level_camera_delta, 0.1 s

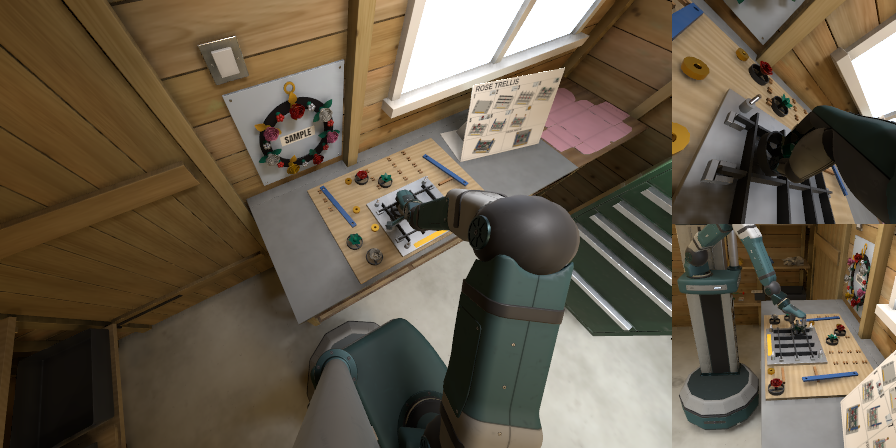R 248 734 440, 16 98 15, -7 -14 99, 0, tips 16 36 122, 16 57 123, 6 45 63. Base. Head 63 63. Camera 1585, 0 89 46, 100 0 0

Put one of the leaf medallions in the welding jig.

R500504500499498498500t500506498i501494498m500500500 B500500500
